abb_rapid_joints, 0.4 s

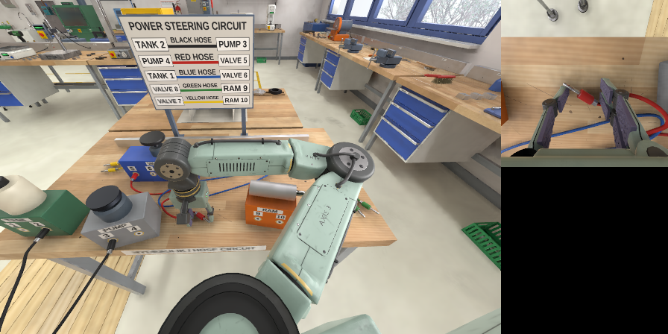R joints 60 97 -76 139 104 -94 94, 535 55 22, 2 0 -100, 25 97 0, 53. Torso joints 616. Base. Head -16 44. Camera 235 -23 500, 69 -20 -69, -28 -96 0
MoveAbsJ [60.1,96.9,-76.4,138.5,103.7,-93.7,94.0], vmax, fine, tool0;
g_MoveTo 53.1;
Set_torso [616.3];
Set_base [0.0,0.0,0.0];
Set_head [-16.1,44.0];

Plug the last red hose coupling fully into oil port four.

g_MoveTo 93.2;
Set_base [0.0,0.2,0.0];
